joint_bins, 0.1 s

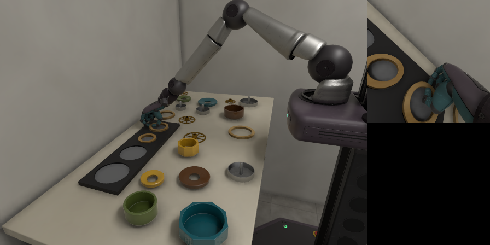R joints 17 65 19 78 17 -2 -43, 720 -10 11, 9 1 -100, 98 18 9, 1, tips 18 34 106, 19 56 108, 7 45 62, -10 42 56, -22 42 51. Torso joints 728. Base. Camera 191 835 490, 36 -83 -42, -93 -38 -5

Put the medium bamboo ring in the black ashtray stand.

128 128 128 128 128 128 128 7 127 126 128 128 130 128 128 128 128 128 128 128 128 128 128 128 128 128 128
